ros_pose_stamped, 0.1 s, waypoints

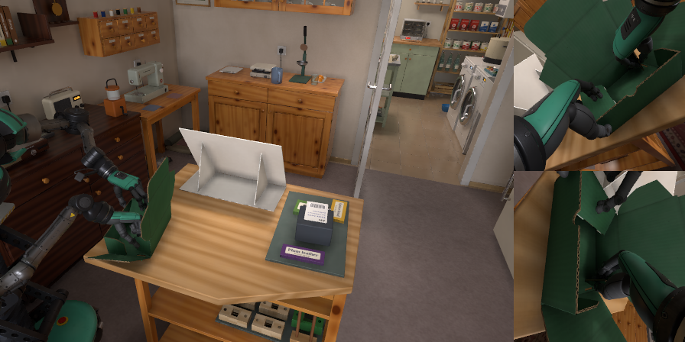R 538 -82 37, 33 -31 -89, 72 70 2, 0, tips 11 41 124, 23 51 124, 6 54 126, -10 43 56, -22 42 51. L 496 86 63, 23 -13 -97, -89 37 -26, 61, tips 15 -10 124, 24 -85 125, 7 -87 126, -10 -41 66, -21 -40 59. Base. Camera 801 -950 791, 11 86 -49, 99 -11 3
right_pose: {position: {x: 0.5382, y: -0.0822, z: 0.0371}, orientation: {x: 0.380, y: 0.895, z: -0.080, w: 0.220}}
right_gripper: {position: 0.0000}
right_thumb: {thumb_x: 0.0113, thumb_y: 0.0406, thumb_z: 0.1237}
right_index: {index_x: 0.0227, index_y: 0.0508, index_z: 0.1242}
right_middle: {middle_x: 0.0064, middle_y: 0.0541, middle_z: 0.1260}
right_ring: {ring_x: -0.0098, ring_y: 0.0429, ring_z: 0.0561}
right_little: {little_x: -0.0220, little_y: 0.0421, little_z: 0.0508}
left_pose: {position: {x: 0.4962, y: 0.0862, z: 0.0625}, orientation: {x: -0.549, y: 0.826, z: -0.116, w: 0.061}}
left_gripper: {position: 0.0606}
left_thumb: {thumb_x: 0.0147, thumb_y: -0.0104, thumb_z: 0.1244}
left_index: {index_x: 0.0242, index_y: -0.0847, index_z: 0.1255}
left_middle: {middle_x: 0.0069, middle_y: -0.0873, middle_z: 0.1259}
left_ring: {ring_x: -0.0098, ring_y: -0.0407, ring_z: 0.0657}
left_little: {little_x: -0.0211, little_y: -0.0396, little_z: 0.0592}
base: {forward: 0.0000, left: 0.0000, turn_left: 0.000}

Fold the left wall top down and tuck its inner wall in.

right_pose: {position: {x: 0.5393, y: -0.0834, z: 0.0329}, orientation: {x: 0.379, y: 0.896, z: -0.083, w: 0.217}}
right_thumb: {thumb_x: 0.0111, thumb_y: 0.0677, thumb_z: 0.1108}
right_index: {index_x: 0.0207, index_y: 0.0398, index_z: 0.1182}
right_middle: {middle_x: 0.0054, middle_y: 0.0401, middle_z: 0.1190}
right_ring: {ring_x: -0.0099, ring_y: 0.0431, ring_z: 0.0560}
right_little: {little_x: -0.0216, little_y: 0.0421, little_z: 0.0507}
left_pose: {position: {x: 0.4987, y: 0.0924, z: 0.0607}, orientation: {x: -0.608, y: 0.780, z: -0.133, w: 0.070}}
left_gripper: {position: 0.0588}
left_thumb: {thumb_x: 0.0151, thumb_y: -0.0103, thumb_z: 0.1244}
left_index: {index_x: 0.0242, index_y: -0.0845, index_z: 0.1255}
left_middle: {middle_x: 0.0059, middle_y: -0.0813, middle_z: 0.1249}
left_ring: {ring_x: -0.0098, ring_y: -0.0407, ring_z: 0.0638}
left_little: {little_x: -0.0208, little_y: -0.0396, little_z: 0.0593}
base: {forward: -0.0001, left: 0.0000, turn_left: 0.000}
